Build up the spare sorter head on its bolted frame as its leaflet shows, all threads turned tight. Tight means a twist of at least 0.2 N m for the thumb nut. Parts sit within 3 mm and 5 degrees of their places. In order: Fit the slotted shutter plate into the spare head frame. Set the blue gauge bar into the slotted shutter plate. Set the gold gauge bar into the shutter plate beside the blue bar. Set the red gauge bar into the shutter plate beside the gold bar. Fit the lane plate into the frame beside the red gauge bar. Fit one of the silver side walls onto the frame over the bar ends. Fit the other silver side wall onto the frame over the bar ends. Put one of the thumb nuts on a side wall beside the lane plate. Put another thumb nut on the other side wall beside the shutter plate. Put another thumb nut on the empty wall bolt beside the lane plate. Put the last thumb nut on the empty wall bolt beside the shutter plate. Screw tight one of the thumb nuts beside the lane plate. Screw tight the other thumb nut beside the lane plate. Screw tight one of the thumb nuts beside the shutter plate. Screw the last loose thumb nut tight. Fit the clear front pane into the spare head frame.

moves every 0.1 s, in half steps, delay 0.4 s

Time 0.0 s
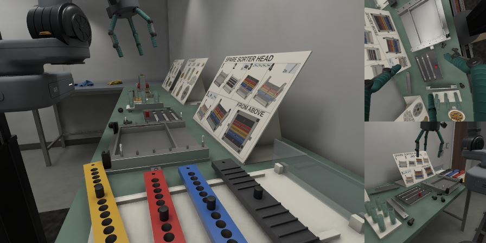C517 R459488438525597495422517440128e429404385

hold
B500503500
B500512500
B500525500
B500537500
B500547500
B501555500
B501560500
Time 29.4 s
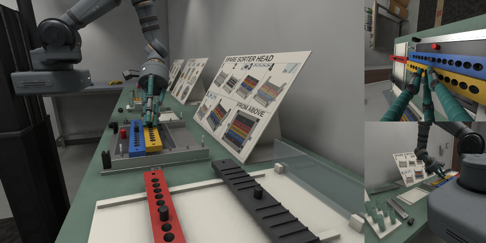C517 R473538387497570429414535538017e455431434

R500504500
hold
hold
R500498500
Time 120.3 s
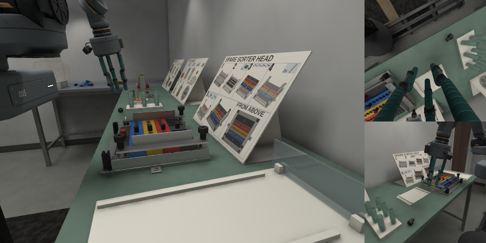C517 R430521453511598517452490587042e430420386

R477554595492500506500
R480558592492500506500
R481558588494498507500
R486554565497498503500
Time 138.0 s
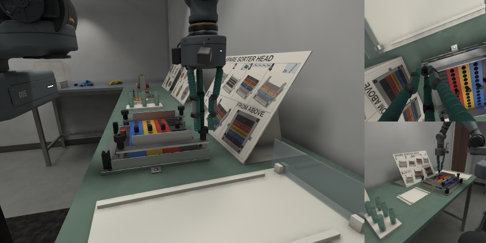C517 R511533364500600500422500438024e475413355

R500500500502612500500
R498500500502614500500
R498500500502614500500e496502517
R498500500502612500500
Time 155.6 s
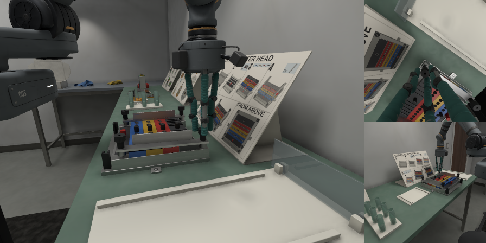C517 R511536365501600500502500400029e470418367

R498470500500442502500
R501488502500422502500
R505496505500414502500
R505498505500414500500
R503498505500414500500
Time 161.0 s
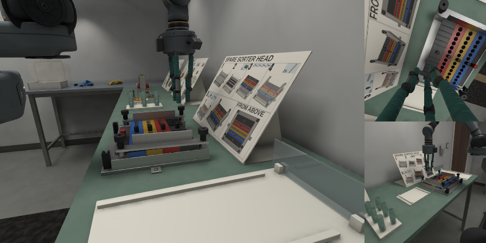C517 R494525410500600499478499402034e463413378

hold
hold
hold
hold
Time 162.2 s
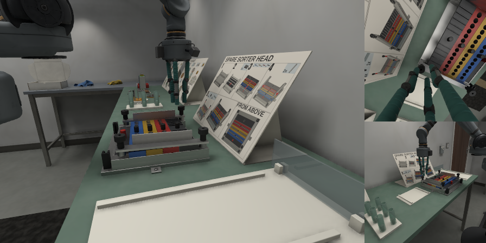C517 R495530423499600499487499401034e463419388

R502506500500500500497
R502512500500506500480
R502510500500548500500
R500504500500592500500
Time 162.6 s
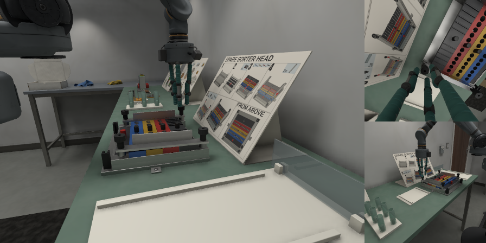C517 R496531424500600500487500401034e465422389

R500502500502610500500
R500502500502614500500
R500502500500614500500
R500502500500614500500
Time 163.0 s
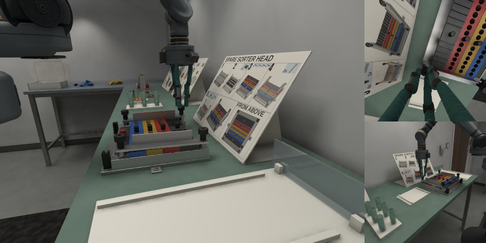C517 R496533424500600500462500407024e465423390

R500502500500614500500
R500502498502614500500
R500502498502616500500
R500502498500616500500
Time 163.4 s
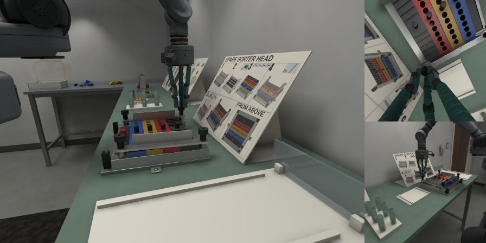C517 R496533425500600500406500467023e464422392

R500500498500614500500
R500500498502614500500
R500500498502616500500
R499500498500616500500
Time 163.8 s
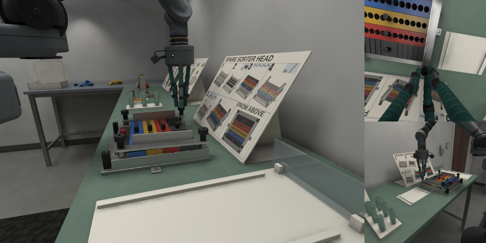C517 R496533425500600500414500551023e463422393

R499500498500614500500
R499500496500614500500
R499500496502616500500
R499500496502614500500
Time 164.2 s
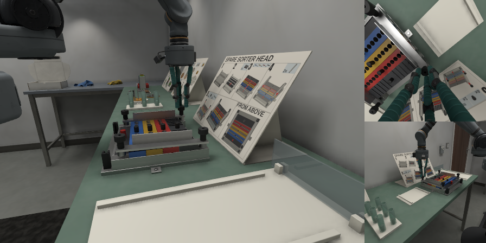C517 R497533425500600500472500596023e461423394

R499500498500614502500
R497500497500614502500
R497500497500614500500
R497500497500616500500
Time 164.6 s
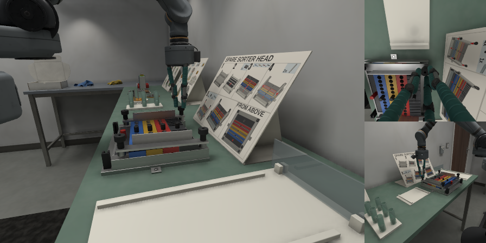C517 R497533425500600500564499577023e459423395

R497500497500614500500
R497500497502614500500
R497500497502616500500
R499500498500600502510
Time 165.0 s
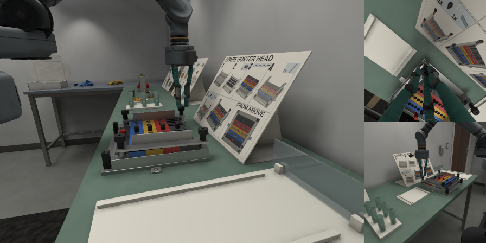C517 R497533425500600500599500512023e458425396

R499496498500518502509
R499492498500432500500
R500492500500392500500
R500498502498384500500
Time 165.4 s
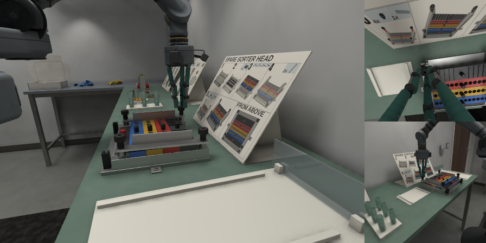C517 R497533425501600501567500426023e456426397

R500502502498384500500
R500500502500384500500
R500498500500384502500
R502498500500384500500
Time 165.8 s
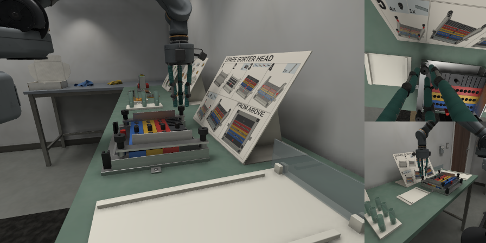C517 R496532424500600500593500464032e456425396

R500500500500384500500
R500502500500384500500
R500500500500386500500
R500500500498386500500
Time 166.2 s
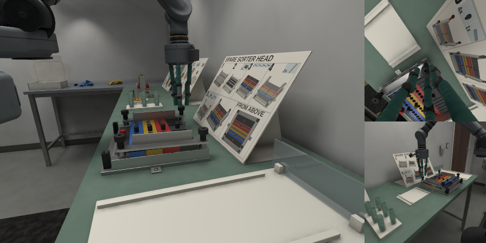C517 R496532424500600500587500549032e458424396

R500500500498384500500
R502500500500384500500
R502500500500386502500
R500500500500386502500
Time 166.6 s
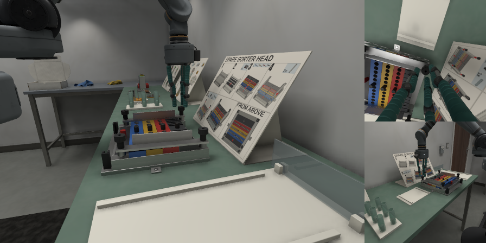C517 R496532424500600500518500598032e460423395

R500500500500384500500
R500500500500384500500
R500500500498386500500
R500500500498386500500
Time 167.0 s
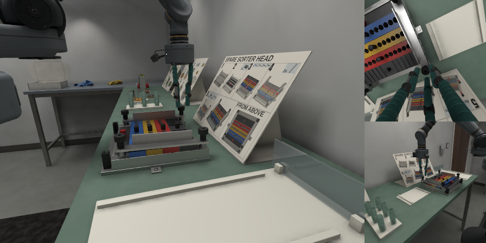C517 R497532424500600500436500577032e461422393

R500500502500384500500
R500500502500384500500
R500500500500386500500
R500500500498384500500
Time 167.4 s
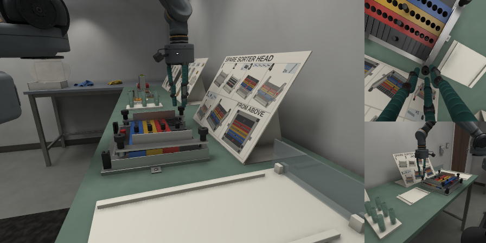C517 R496532424500600500401500512032e463422392

R500500500498384500500
R500502500500384500500
R502504500500386502500
R502504500498392500500
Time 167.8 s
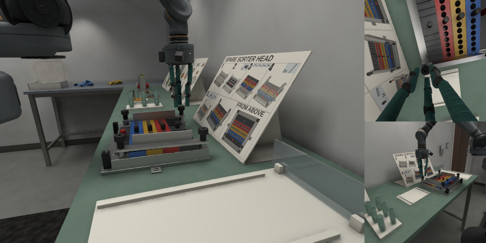C517 R496532424500600500435501424032e464422390

R500502500500432500500
R498502500
R500500500500498500500
hold
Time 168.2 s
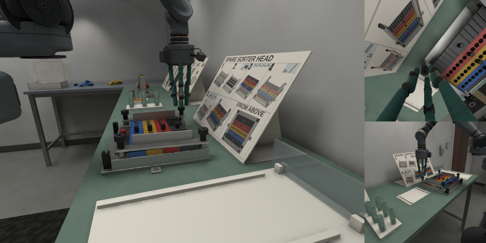C517 R497533424500600500515500401032e466423389

hold
R500502500500548500482
R500504500502596500500
R500504500502614500500e493496513
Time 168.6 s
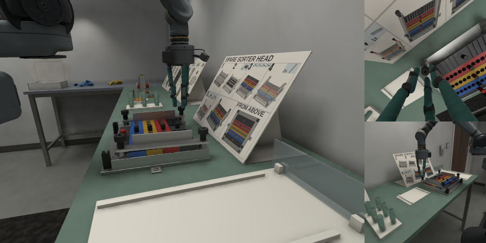C517 R496533424500600500535500406032e466423388

R500500500500614500500
R500500502500614500500
R500500500500614500500
R500500500500614500500
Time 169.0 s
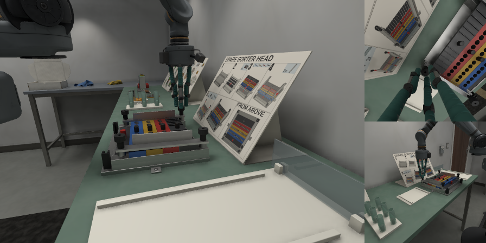C517 R496533424500600500490500401024e466423389

R500500500500614500500
R500500500502614500500
R500500500502614500500
R500500498500614500500
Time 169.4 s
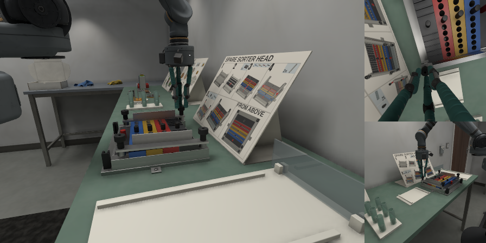C517 R496533424500600500418500443023e464422391

R500500498500614500500
R500500498502614500500
R500500498502614500500
R500500498500614500500
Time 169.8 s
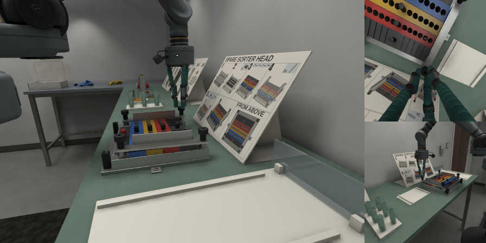C517 R496533425500600500403500525023e463422393

R499500498500614500500
R499500498500614500500
R499500498500614500500
R499498496500614500500
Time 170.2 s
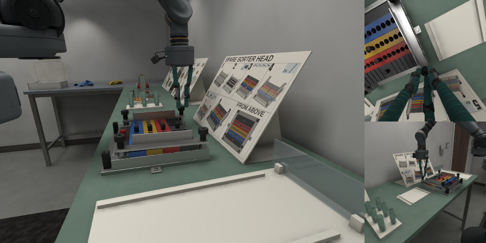C517 R496533425500600500456500590023e462423394

R499498496502614500500
R499498496502614500500
R499498498500614500500
R497498497500616502500
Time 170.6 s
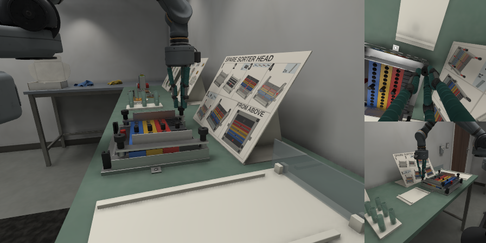C517 R497534425500600500540500592023e460424395

R497498497500614500500
R497498497500614500500
R499498498500614502500
R499498498500614502500
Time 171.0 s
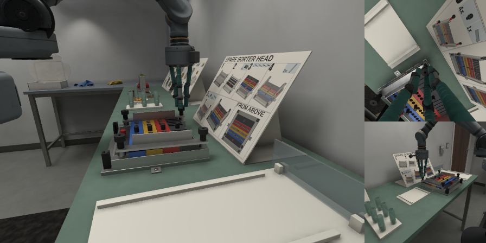C517 R497534425500600500596500529023e458424396

R499498498500598500510
R499494498500518500509
R499490498500434500500
R500494500500394500500
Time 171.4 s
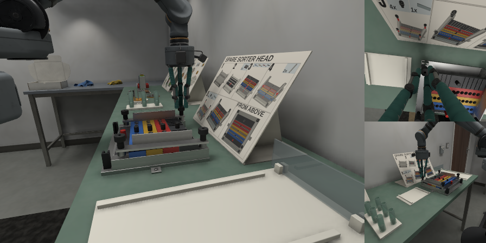C517 R497534425500600500584500446023e456426397

R501498502500386500500
R500500502498386500500
R500500500498386500500
R500500500500386500500
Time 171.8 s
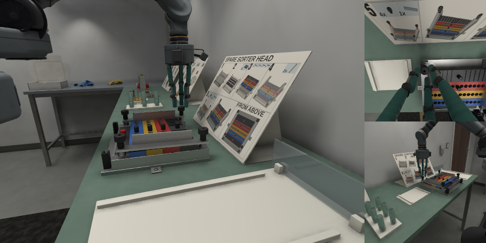C517 R496532424500600500581500442032e456426397

R500500500500386502500
R500500500500386502500
R500500502500384500500
R500500502500384500500
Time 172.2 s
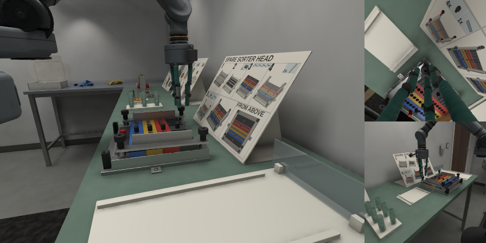C517 R496532424500600500594500534032e457424396

R500500500500386500500
R500500498500388500500
R502500500500386500500
R502500500500386500500
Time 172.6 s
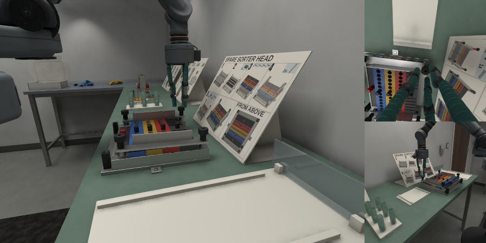C517 R496532425500600500534500594032e459423395

R500500500498386500500
R500500500498386500500
R500500502500386502500
R500500500500386502500
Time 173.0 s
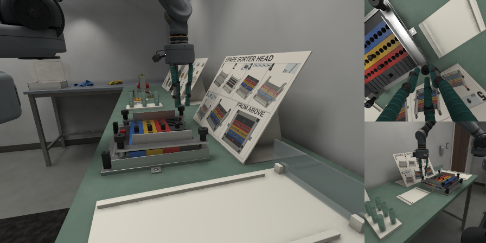C517 R497532424500600500452500587032e461422394

R500500500500386500500
R500500500500386500500
R500500500498386500500
R500500500498386500500
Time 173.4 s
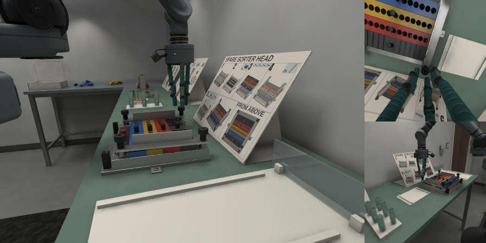C517 R496532425500600500402500520032e463422392

R500500500500386500500
R500500500500386500500
R500502500500386500500
R500504500500386500500
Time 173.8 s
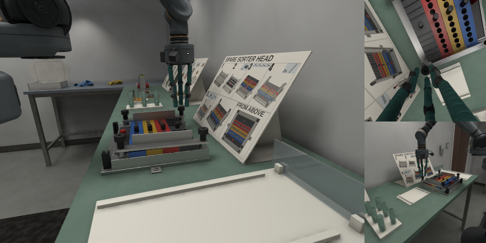C517 R496532424500600500421500439032e464422391

R501504502500394500500
R501502502500434500500
R500502500500476500500
hold
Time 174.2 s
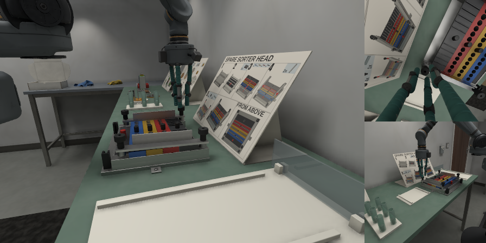C517 R496532424500600500495500400032e465422389

hold
R500502500500548500482
R500504500500596500500
R500502500500614500500
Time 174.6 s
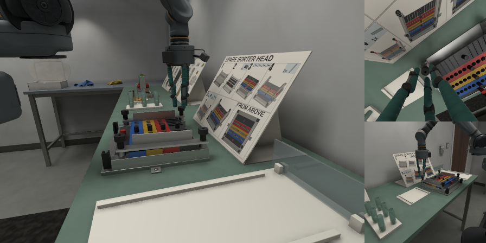C517 R496533424500600500535500406032e466423388

R500500500500614500500
R500500500502614500500
R500500500502614500500
R500500500500614500500
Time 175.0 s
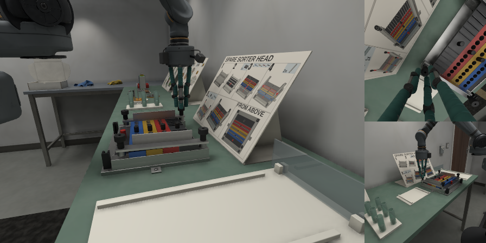C517 R496534424500600500501500400026e466423389

R500500500500616500500e488498514
R500498500500616500500
R500498500500614500500
R500498498502612500500
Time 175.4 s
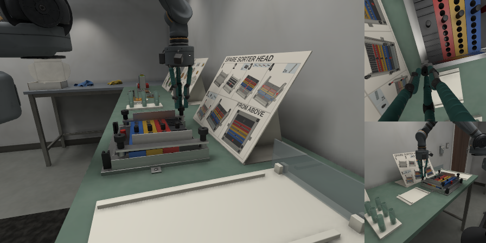C517 R496534424500600500418500443023e465423390

R500498498502614500500
R500498498502616500500
R500498498500614500500
R500498498500614500500
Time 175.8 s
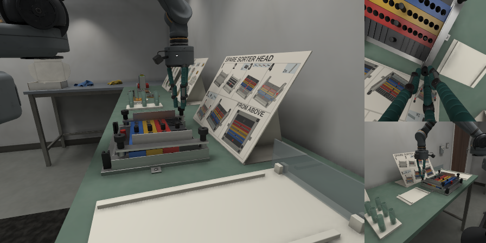C517 R496534425500600499403500525023e463422393

R499498498500614500500
R499498498500614500500
R499498496502614500500
R499498496502614500500
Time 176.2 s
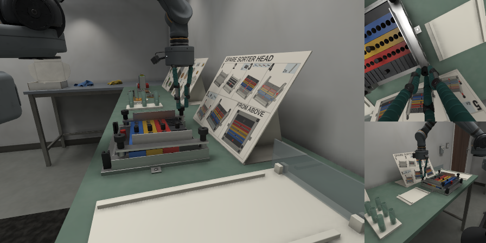C517 R496534425500600500456500590023e462423394

R499498496500614500500
R499498498500614500500
R497498497500614500500
R497498497500616500500
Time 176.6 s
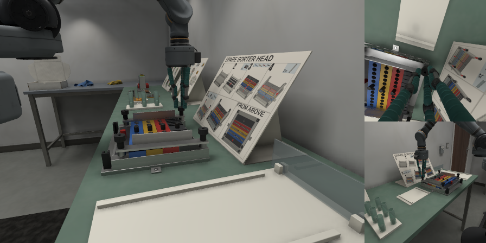C517 R497534425500600500540500592023e460424395

R497498497500616502500
R497498497500614502500
R497498497500614500500
R497498497500614500500
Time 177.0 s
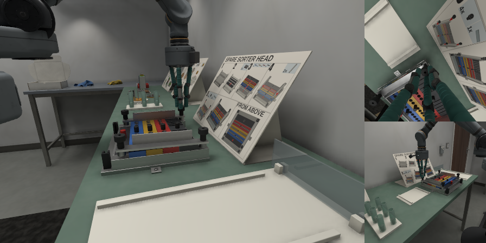C517 R497534425500600500592500540023e458424396

R497496497502598500510
R499494498500518500509
R499490498500432500500
R500494500500390500500
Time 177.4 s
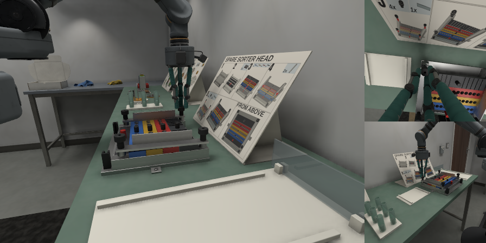C517 R497534425500600500584500446023e457426397

R500498502498384501500
R500500502498384500500
R500500500500384500500
R500500500500384500500
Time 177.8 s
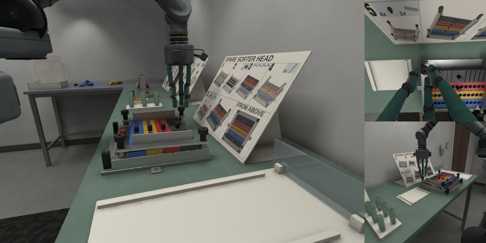C517 R497532424500600501587500451032e456425397

R502500500500386500500
R500502500500384500500
R500500502500384500500
R500500502498386500500
